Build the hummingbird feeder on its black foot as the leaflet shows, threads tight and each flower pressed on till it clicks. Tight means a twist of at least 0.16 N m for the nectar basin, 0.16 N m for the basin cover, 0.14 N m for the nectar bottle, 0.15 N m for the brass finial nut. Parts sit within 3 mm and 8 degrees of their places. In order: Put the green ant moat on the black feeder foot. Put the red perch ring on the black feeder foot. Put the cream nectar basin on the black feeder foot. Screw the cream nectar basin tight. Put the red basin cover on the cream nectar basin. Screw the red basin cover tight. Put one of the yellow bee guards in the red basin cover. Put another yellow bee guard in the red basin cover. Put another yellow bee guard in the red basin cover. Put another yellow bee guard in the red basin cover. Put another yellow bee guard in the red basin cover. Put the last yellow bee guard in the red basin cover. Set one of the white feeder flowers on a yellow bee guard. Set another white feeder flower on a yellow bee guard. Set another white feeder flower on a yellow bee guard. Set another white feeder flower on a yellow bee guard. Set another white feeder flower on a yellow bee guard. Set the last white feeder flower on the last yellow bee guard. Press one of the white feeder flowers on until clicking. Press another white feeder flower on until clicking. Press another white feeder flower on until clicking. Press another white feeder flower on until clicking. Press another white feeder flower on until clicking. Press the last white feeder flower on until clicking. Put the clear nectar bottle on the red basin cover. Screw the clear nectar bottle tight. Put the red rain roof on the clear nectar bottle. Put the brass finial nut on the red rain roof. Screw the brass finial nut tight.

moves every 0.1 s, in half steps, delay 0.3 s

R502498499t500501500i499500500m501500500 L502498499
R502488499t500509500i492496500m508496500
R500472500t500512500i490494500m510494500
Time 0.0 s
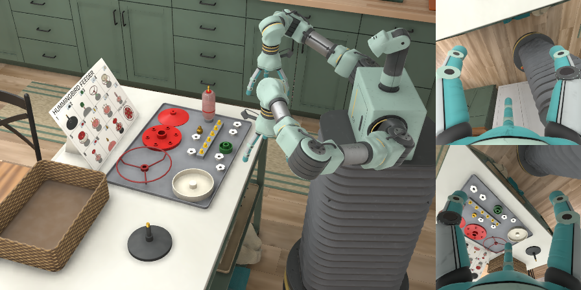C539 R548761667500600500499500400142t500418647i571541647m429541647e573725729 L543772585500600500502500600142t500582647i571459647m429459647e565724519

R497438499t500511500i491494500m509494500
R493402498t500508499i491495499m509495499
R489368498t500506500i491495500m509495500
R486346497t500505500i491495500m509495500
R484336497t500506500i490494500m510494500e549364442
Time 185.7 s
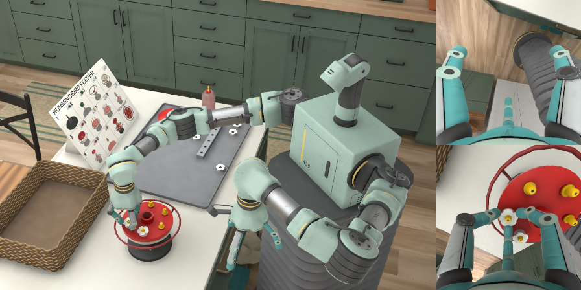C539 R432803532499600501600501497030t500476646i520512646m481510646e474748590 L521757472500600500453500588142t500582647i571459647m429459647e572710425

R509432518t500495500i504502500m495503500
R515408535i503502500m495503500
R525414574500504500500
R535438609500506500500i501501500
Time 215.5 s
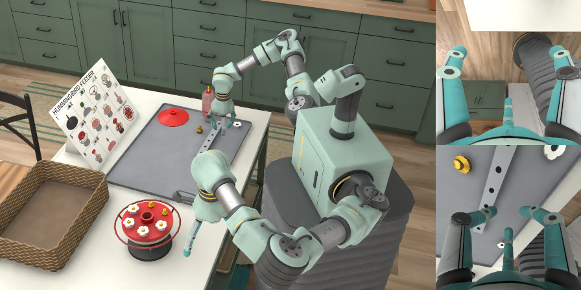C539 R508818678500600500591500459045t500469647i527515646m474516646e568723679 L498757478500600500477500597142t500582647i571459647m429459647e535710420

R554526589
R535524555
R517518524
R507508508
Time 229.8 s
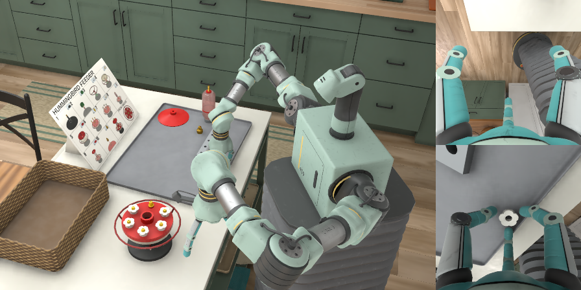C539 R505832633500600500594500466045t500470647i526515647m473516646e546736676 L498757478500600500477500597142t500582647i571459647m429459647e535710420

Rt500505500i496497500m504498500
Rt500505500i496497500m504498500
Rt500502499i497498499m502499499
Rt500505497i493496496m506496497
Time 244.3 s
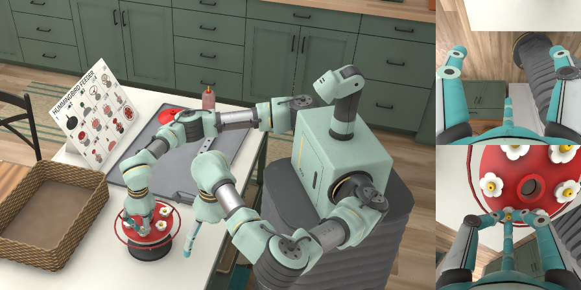C539 R444801524500600500600500497014t500484647i513507646m487507646e480747585 L498758478500600500477500597142t500582647i571459647m429459647e535710420

R501504502
R504488505t500503499i498500500m502500500
R526474514t500506497i494497497m506497497
R552466526t500507497i493496497m507497497
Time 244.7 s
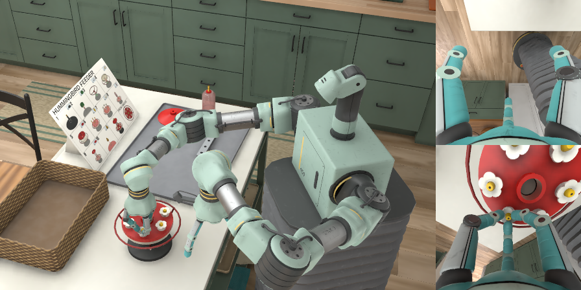C539 R444801524499600500600501497014t500484647i513507646m487507646e480747585 L498757478500600500477500597142t500582647i571459647m429459647e535710420

R576472534t500499500i502501501m498501501e501504561
R583490540t500496502e505520560
R562514531
R534528517
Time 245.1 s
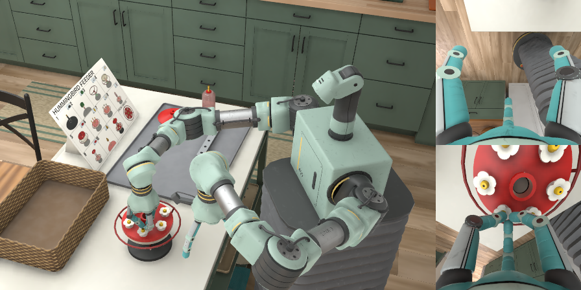C539 R448798526500600500600500497003t500489644i508504643m492505643e480746588 L497758478500600500477500597142t500582647i571459647m429459647e535710420

R513536506
R504532501
R503522501
R503520501
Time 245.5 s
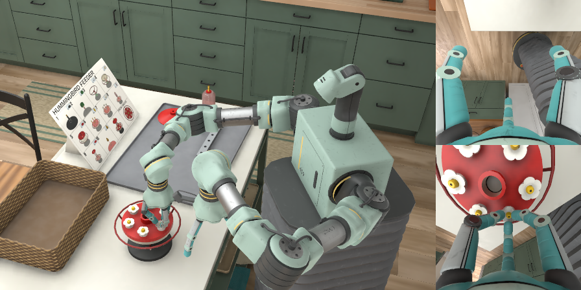C539 R458800530499600500600501497014t500485647i513507646m487507646e481750596 L498757478500600500477500597142t500582647i571459647m429459647e535710420

R503504501
R502488506i501500501m499500501
R504476528t500499501
R507466555i501501501m499501501
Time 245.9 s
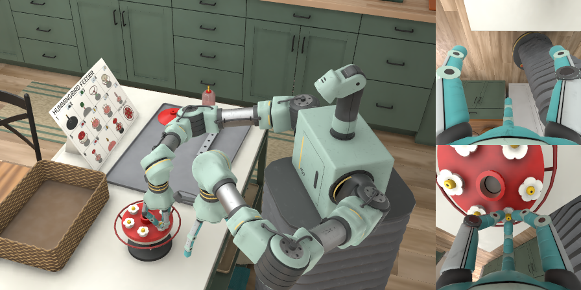C539 R458801530499600499600501497014t500485646i513507646m487507646e481751597 L498757478500600500477500597142t500582647i571459647m429459647e535710420

R512472579
R512490587i499500500m501500500
R509514567
R505530538
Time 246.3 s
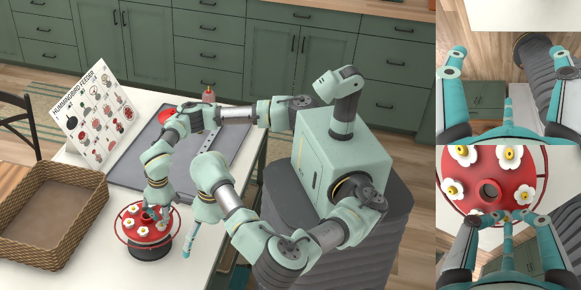C539 R458798535500600500600500497016t500484647i514508647m486508647e481749600 L497758478500600500477500597142t500582647i571459647m429459647e535710420

R502534512
R503532501
R502524499
R501520502
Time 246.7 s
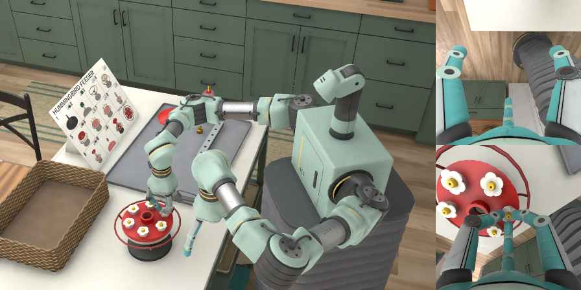C539 R459801545500600500600500497015t500484647i513508647m486508647e483749611 L498757478500600500477500597142t500582647i571459647m429459647e535710420

R501510502t500501500
R498496501t500501499m499501501
R494472502i499502501
R485450501t500501499m499501501
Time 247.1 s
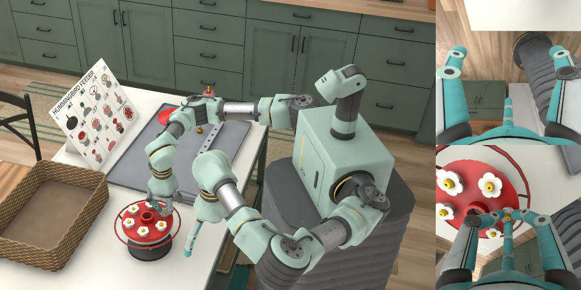C539 R459801545499600499600501497015t500484647i514507646m487507646e484751611 L498757478500600500477500597142t500582647i571459647m429459647e535710420

R463436503
R444442505i500499500
R443460506
R453476504
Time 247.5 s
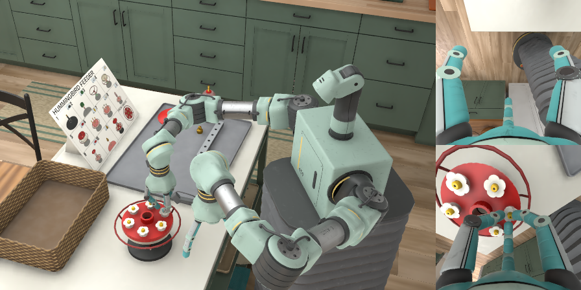C539 R457797546500600500600500497015t500485646i513509647m486508647e483748611 L497758478500600500477500597142t500582647i571459647m429459647e535710420

R472488504
hold
hold
hold
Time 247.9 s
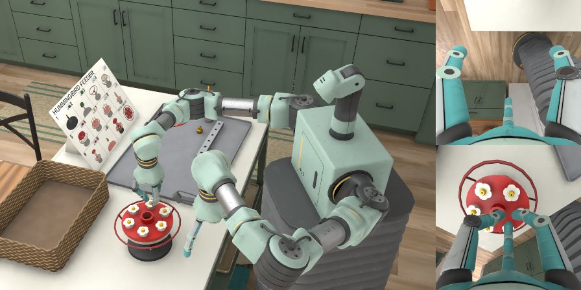C539 R448791546500600500600500497015t500485646i513508647m486508647e482742608 L498757478500600500477500597142t500582647i571459647m429459647e535710420

R503496501
hold
R501490504t500491501i507504500m493504500
R503478509t500483501i515508500m486508500e501498502
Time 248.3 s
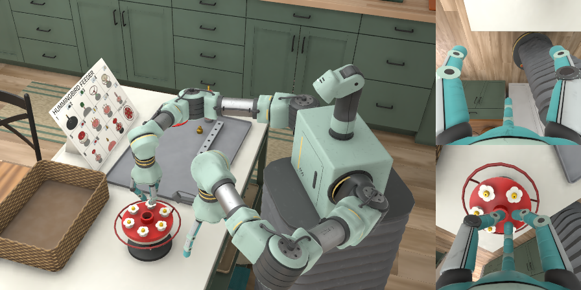C539 R447791546500600500600500497015t500485646i513508647m486508647e482741608 L498757478500600500477500597142t500582647i571459647m429459647e535710420

R511470536500498500500t500476500i521512500m479512500
R523470575500496500500t500478500i520512500m480511500
R533476616500494500500
R539482643500494500500
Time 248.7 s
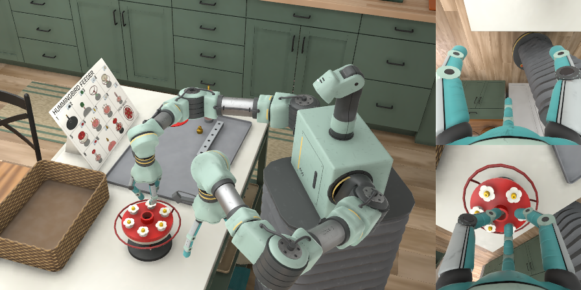C539 R447789547500600500600500497035t500473647i521512647m478513647e482740608 L497758478500600500477500597142t500582647i571459647m429459647e535710420

R543488654500492500500
R543490659500492500500
R545492658500492500500
R545492658501492497500
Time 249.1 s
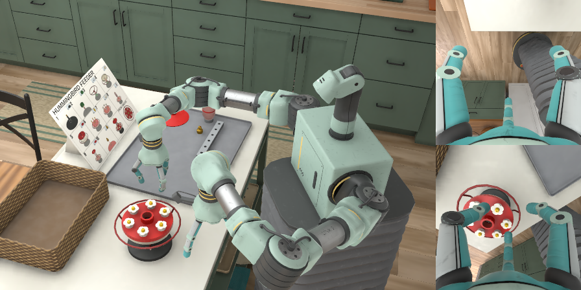C539 R452785565499600500600501500072t500456647i538522647m462522647e486739623 L498757478500600500477500597142t500582647i571459647m429459647e535710420

R545492658501492497500
R545490658501492497500
R545490660500492500500
R545490660500490500500
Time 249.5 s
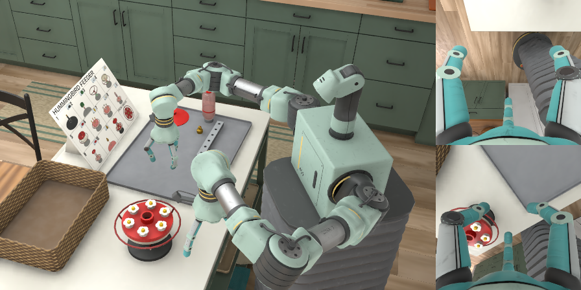C539 R459785592499600500600501505073t500455647i538522647m462522647e499737645 L498757478500600500477500597142t500582647i571459647m429459647e535710420

R545492658500490500500
R545492658502492499500
R544492656502492499500
R545490658502492499500
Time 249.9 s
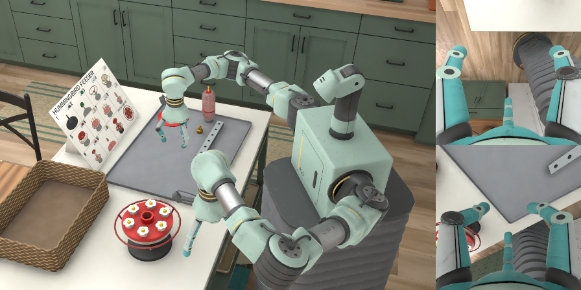C539 R466783618500600499599500510073t500455647i538522647m462522647e517736662 L498757478500600500477500597142t500582647i571459647m429459647e535710420

R545490658502492499500
R545490658500492500500
R545490658501492502500
R545492658500492500500
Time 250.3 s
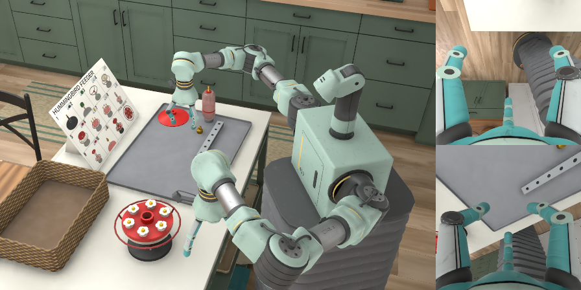C539 R473783644500600499599500515073t500455647i538522647m462522647e535735672 L498757478500600500477500597142t500582647i571459647m429459647e535710420

R545492658503490501500
R545490658502490499500
R545490658503490501500
R545490658502492499500
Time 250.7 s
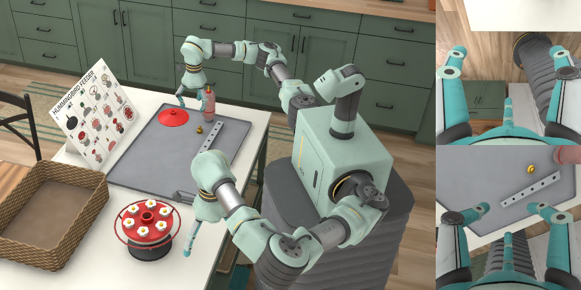C539 R480782671500600499598500519073t500455647i538522647m461522647e548735677 L498757478500600500477500597142t500582647i571459647m429459647e535710420

R543496653503492501500
R542506644502492499500
R533518614
R522530571
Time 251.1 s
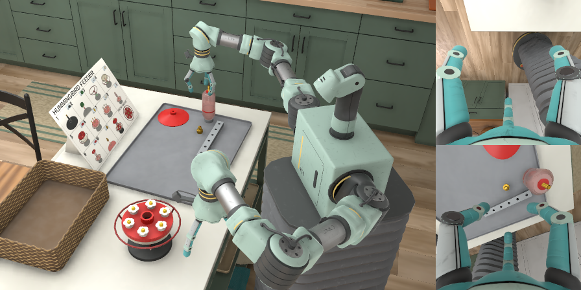C539 R487781697500600499597500524073t500455647i538522647m461522647e554733678 L498757478500600500477500597142t500582647i571459647m429459647e535710420

R512530532
R505520509503498501500
R503506501
hold
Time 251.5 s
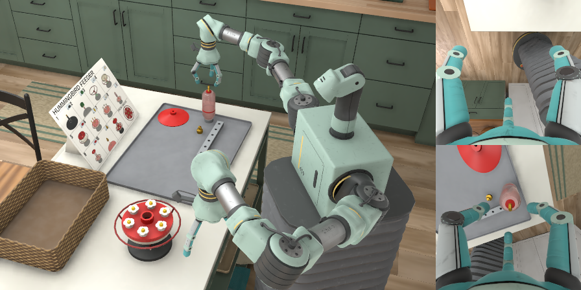C539 R492784715500600499596500527073t500455647i538522647m461522647e551733678 L497757478500600500477500597142t500582647i571459647m429459647e535710420

hold
hold
hold
hold
R502496495
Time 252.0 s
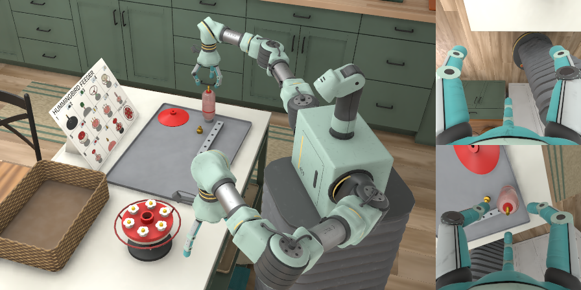C539 R492786716500600500596500528073t500455647i538522647m461522647e551733678 L498757478500600500477500597142t500582647i571459647m429459647e535710420

hold
R502496495
hold
hold
R503508497
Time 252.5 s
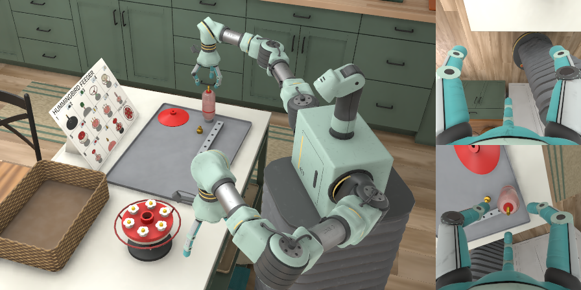C539 R492786716500600500596500528073t500455647i538522647m461522647e551733678 L497757478500600500477500597142t500582647i571459647m429459647e535710420

R504522499e496510501
R504546499e496512501
R504568499e496514501
R501582497e494512500
R504584499e489512498
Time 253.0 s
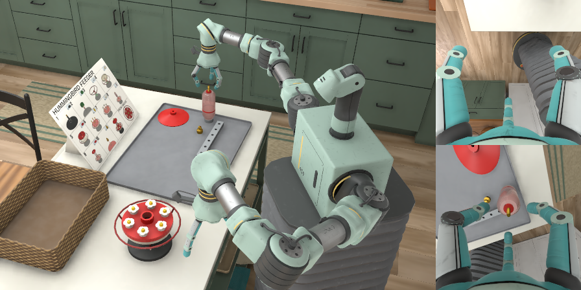C539 R492789716500600500596500528073t500455647i538522647m461522647e552734678 L497758478500600500477500597142t500582647i571459647m429459647e535710420

R503568497
R504548499
R503524497
R504510499
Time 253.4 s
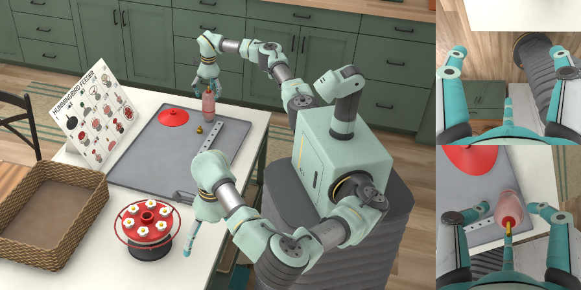C539 R492802716500600500596500528073t500455647i538522647m461522647e551736678 L497757478500600500477500597142t500582647i571459647m429459647e535710420

hold
hold
hold
Rt500505500i496498500m504498500
